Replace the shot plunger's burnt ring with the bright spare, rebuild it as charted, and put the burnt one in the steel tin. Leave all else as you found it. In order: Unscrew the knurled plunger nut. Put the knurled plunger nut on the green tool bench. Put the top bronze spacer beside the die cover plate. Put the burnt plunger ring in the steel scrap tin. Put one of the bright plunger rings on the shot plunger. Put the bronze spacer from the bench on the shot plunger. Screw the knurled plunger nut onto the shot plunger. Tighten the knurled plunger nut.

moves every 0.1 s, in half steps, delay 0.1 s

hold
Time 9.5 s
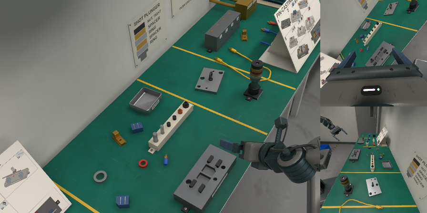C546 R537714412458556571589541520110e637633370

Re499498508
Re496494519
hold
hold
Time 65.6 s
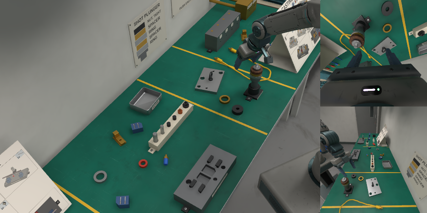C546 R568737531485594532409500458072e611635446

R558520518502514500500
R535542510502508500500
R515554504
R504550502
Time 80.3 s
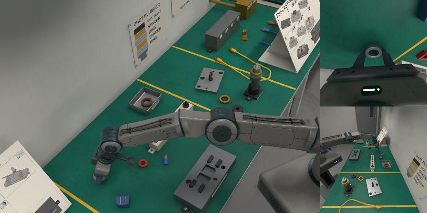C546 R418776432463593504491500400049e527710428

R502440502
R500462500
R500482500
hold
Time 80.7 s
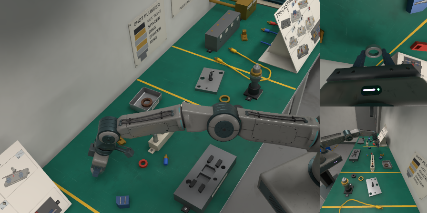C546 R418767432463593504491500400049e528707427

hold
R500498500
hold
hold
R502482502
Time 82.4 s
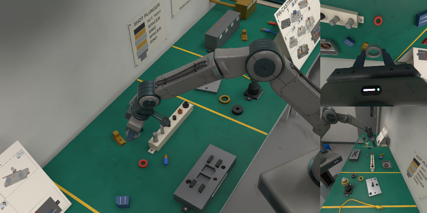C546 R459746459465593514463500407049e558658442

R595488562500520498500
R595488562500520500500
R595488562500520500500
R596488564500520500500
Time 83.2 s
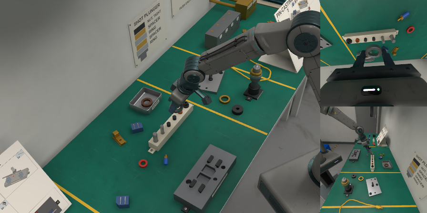C546 R499742485470593523438500422049e584641442

R595488562500520500500
R595488562500520498500
R597488561500520498500
R595488560500520500500
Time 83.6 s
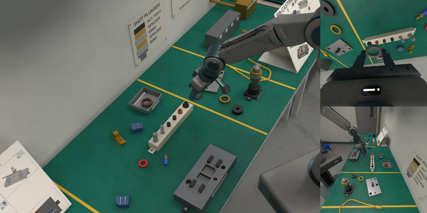C546 R519739498474593527427500431049e595637441

R595488560500520500500
R595490562500520500500
R595490562500518500500
R595488562500518500500
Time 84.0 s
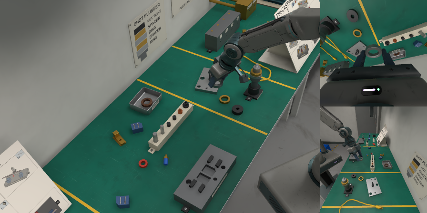C546 R537737509477593530420499441049e603634439

R595488562500520498500
R597490561500520498500
R595492562500520500500
R597492561502520500500
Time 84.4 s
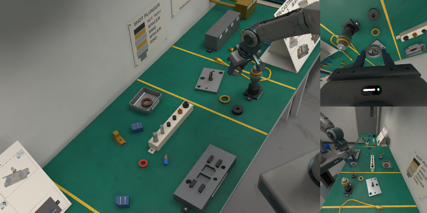C546 R557735522482593532412500453049e608634440

R593494558502518500500
R580504551500516500500
R563516541500512500500
R539530526500508500500
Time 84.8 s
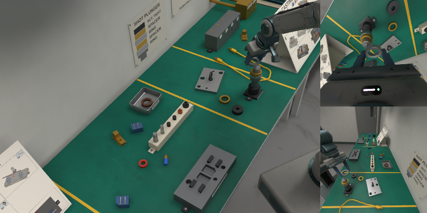C546 R575737533486593534407500464049e611634443

R517536510
R504538502
R500536500
R500532500
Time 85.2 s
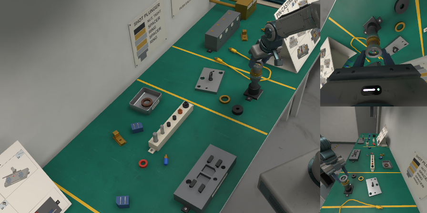C546 R576744534486593534407500464049e610636448

R500528500
R500522502
R500512502
R500506502
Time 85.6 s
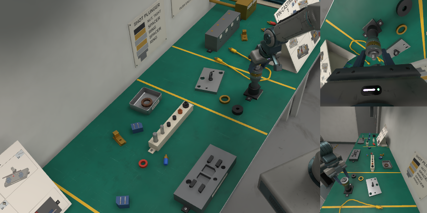C546 R576748534486593535407500464048e609637450

hold
hold
R500502502
R500500502500502498523
hold
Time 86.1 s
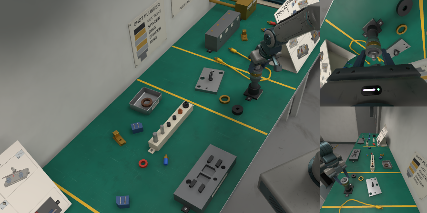C546 R576748534487593535406500465063e609637450

hold
hold
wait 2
R500482500
R498462498
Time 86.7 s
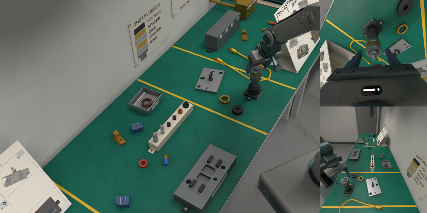C546 R576748534487593535406500465071e609637450

R485446494500496500500
R467446490498492500500
R438468485496486498500
R415496477496480498500
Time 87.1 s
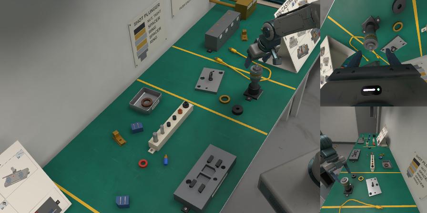C546 R572738532486593534408500462071e609635445

R400518471496476498500
R400526471498478498500
R415538475498480498500
R433548481498484500500
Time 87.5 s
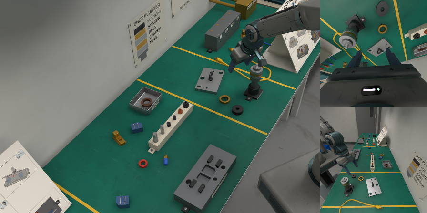C546 R551742527483594529415501447071e602638450

R460564488498490500500e474522541
R479578494
R492584499
R496580500
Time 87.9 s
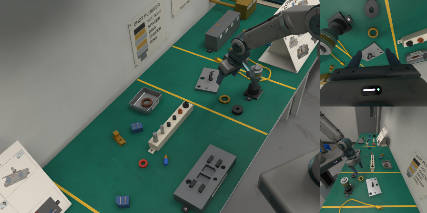C546 R544756525481595527418500442071e596643458

R502560500
R502540500
R502518500
hold
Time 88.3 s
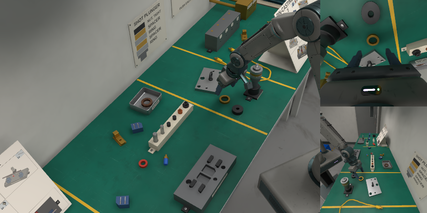C546 R544768525481594527418500442071e592647463

hold
hold
R500510500
R500522500
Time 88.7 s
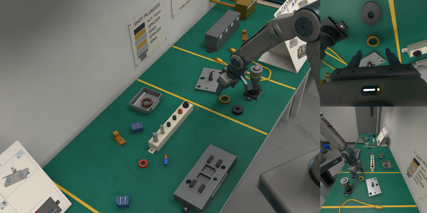C546 R544769525481594527418500442071e592647463

R500540500
R502552500
R502550498
R502540500
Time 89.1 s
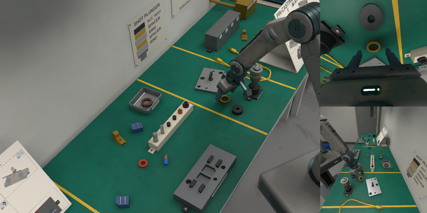C546 R544779524481595527418500442071e588651467

R500524500
R500514500
hold
hold
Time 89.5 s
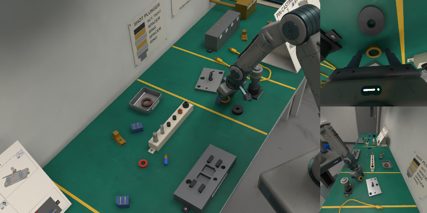C546 R544781524481594527418500442071e586653469

R500500500500500500460
R500500500500500500460
R500500500500500500460
R500500500500500500460
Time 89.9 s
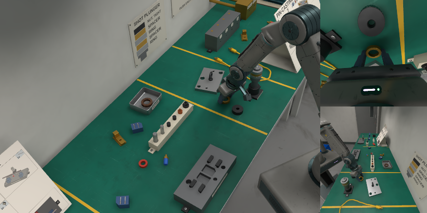C546 R544781524481594527418500442044e586653469

R500500500500500500490
R500500500500500500490
R500500500500500500490
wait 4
R500484500
R500468500
R502444500
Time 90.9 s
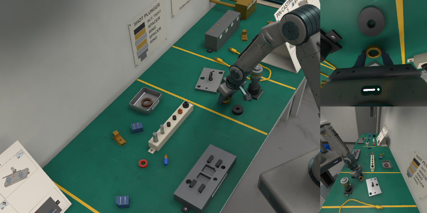C546 R544779525481594527418500442044e587652467

R500432500
R500442500
R500462498
R500482500
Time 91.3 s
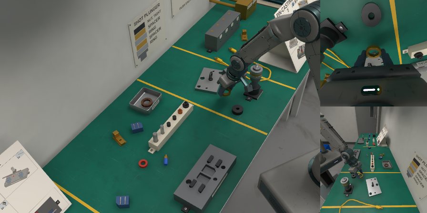C546 R544768524481594527418500442044e592646462

hold
hold
hold
R500480500
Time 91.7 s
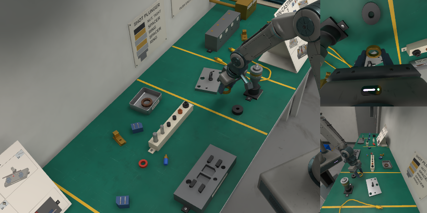C546 R544766524481595527418500442044e593646462

R502456500
R506426501
R514410502500502500500
R529408507500508500500
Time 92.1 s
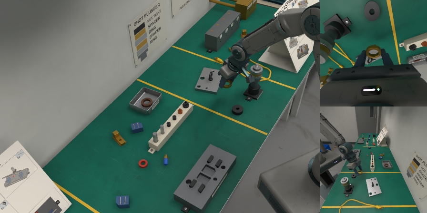C546 R546750525481594527418500443044e598641455

R548420513500512500500
R567438521498516500500
R583454525498518500500
R596466527500522500500
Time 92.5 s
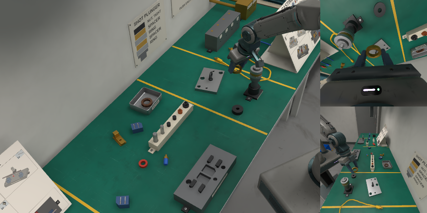C546 R561738529485595529411500453044e606636448

R600478527500522500500
R581498521500518500500
R556518516500512500500
R527532509500506498500
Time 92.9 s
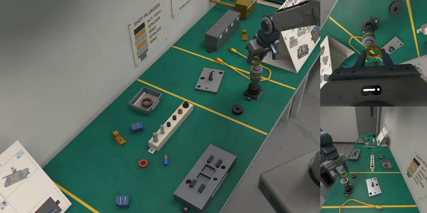C546 R575738533488594530407499464044e611635446

R508536503
R500532500
R500526498
R500516500
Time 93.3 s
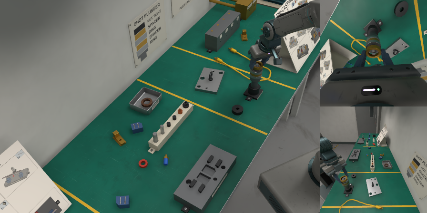C546 R576745533489595530407500464044e610636450

R500510500
hold
hold
hold
R500500500500502500528
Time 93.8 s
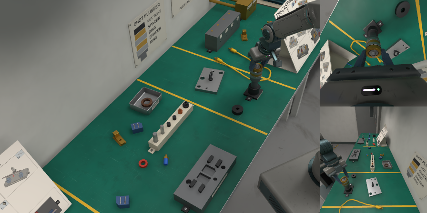C546 R576746533489595530407500464044e609637451

hold
hold
hold
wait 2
R500484500
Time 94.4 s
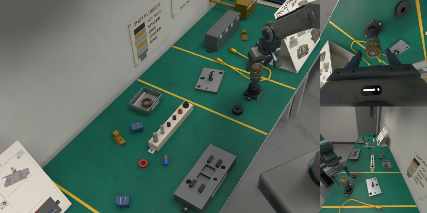C546 R576746533489595530406500465072e609637450

R498466496500498500500
R488456483496494498500
R476462468489490495500
R460484448483486492500
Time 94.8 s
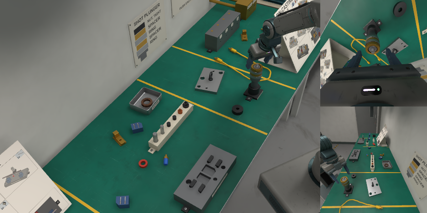C546 R575739531489595528407500463072e610635446

R446508432479482488500
R439524422476478487500
R441530424474478487500
R450536433479482488500
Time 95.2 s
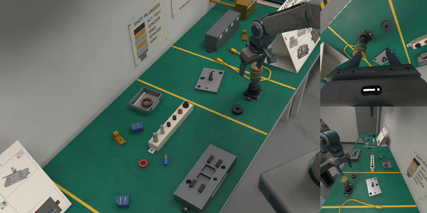C546 R564741517494599512413501450072e606636447

R460548446483486490500
R472562463487490493500
R486574479492494497500
R495580492
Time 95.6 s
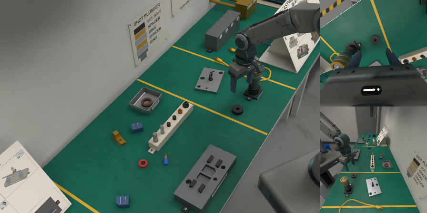C546 R556752507500600501418501442072e599640454

R500578498
R500558500
R500536500
R500516500
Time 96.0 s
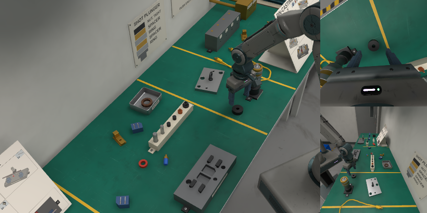C546 R556767506500600500419500442072e595644460

R500506500
hold
hold
R500510500
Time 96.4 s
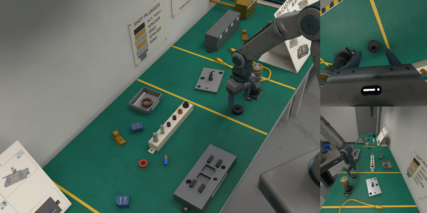C546 R556768506500600500419500442072e595645461

R500522500
R500540500
R500552500
R500550502
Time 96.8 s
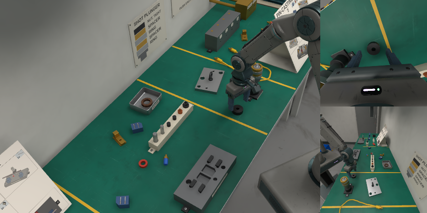C546 R556775506500600500419500442072e592648465

R502540502
R502524500
R500512500
hold
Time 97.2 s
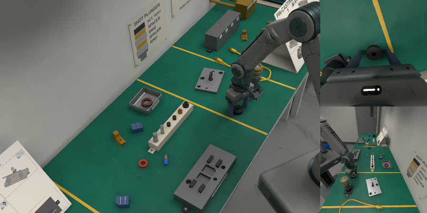C546 R556781507500600500419500442072e590651468

R500502500
R500500500500500500460
R500500498500500500460
R500500500500500500460
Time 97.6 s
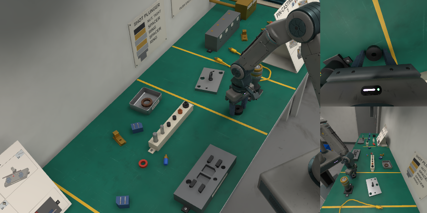C546 R556781507500600500419500442045e590651468

R500500500500500500490
R500500500500500500490
R500500500500500500490
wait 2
R500486500
R500468500
R500444500
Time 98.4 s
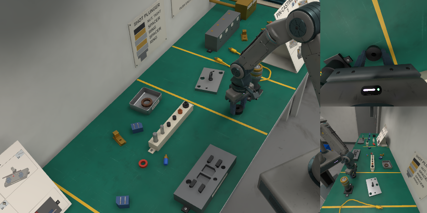C546 R556777506500600500419500442045e591650466

R502430500
R502440500
R500460500
R498482500
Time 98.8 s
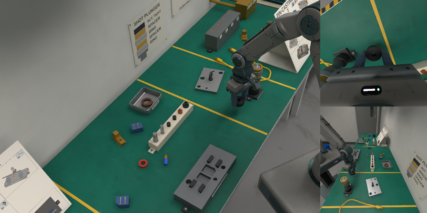C546 R556767506500600500419500442045e595644460

hold
hold
hold
R500488500500486500500
R502476500500466500500
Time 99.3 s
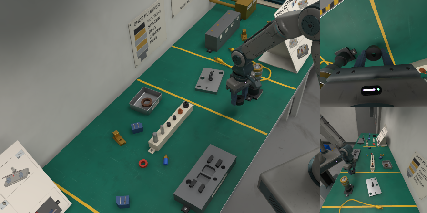C546 R556766506500600500421500439045e596644460

R502458500500442500500
R502446500500420500500
R500438500502408500500
R500438500500404500500
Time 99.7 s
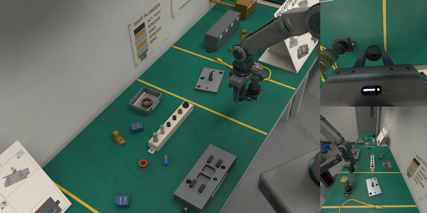C546 R556757507500600500455500411045e602640456

R502442504500402500500
R507448511500402500500e536492494
R514454517500404500500
R521460524500406500500
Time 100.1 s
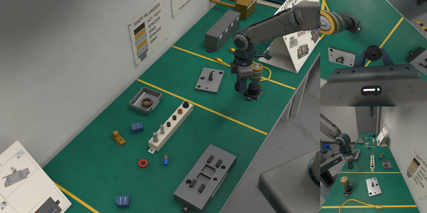C546 R557745508500600500531500405045e609639455

R526470531500404500500
R529476539500404500500
R533482547500404500500
R538486548500404500500
